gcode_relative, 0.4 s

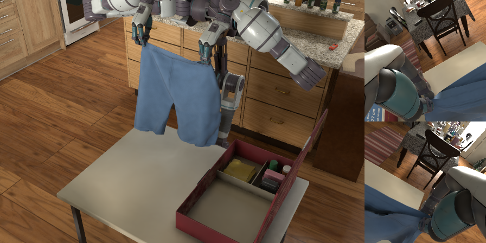R 501 -130 549, 1 5 -100, 100 0 1, 0, tips 21 51 152, 29 69 155, 6 65 154. L 501 195 550, 1 -5 -100, -100 -1 -1, 0, tips 22 -47 153, 31 -63 155, 7 -61 154. Base. Camera 1844 888 1360, -68 -41 -60, -52 85 1

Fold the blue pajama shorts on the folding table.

T1 G91 G1 X-13.2 Y-0.6 Z-0.9 A-0.1 B1.5 C-0.3 S0.0
T2 G91 G1 X-13.0 Y-0.2 Z-0.7 A0.0 B1.8 C0.1 S0.1
